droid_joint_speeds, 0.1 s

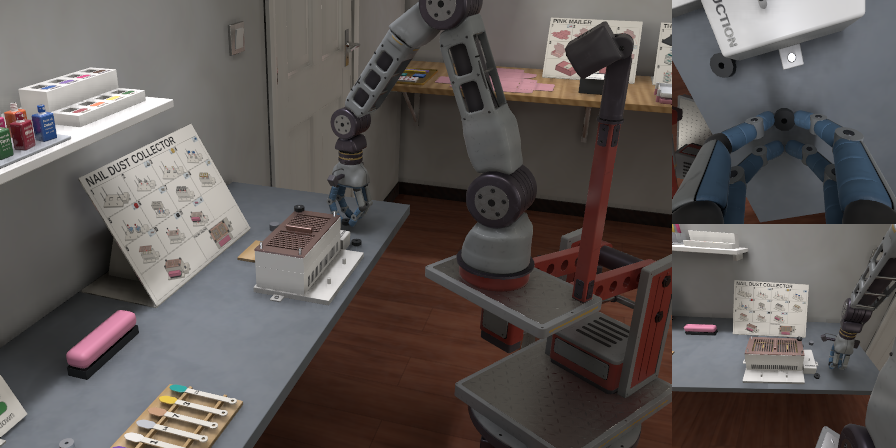R joints 69 15 131 0 34 0, 457 -363 812, 0 0 -100, 35 -94 0, 19, tips 19 -17 147, 18 18 147, -18 9 144, -18 -8 143. Torso joints 276. Base. Camera 1489 954 1530, -55 -73 -40, -80 60 0

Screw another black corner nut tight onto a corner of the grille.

[-0.18, -0.25, -0.06, 0.03, 0.31, -1.18, 0.97, 0.000, 0.000, 0.000, 0.000, 0.000, 0.000, 0.000, 0.000, 0.000, 0.000, 0.000, 0.000, 0.000, 0.000, 0.000, 0.00]
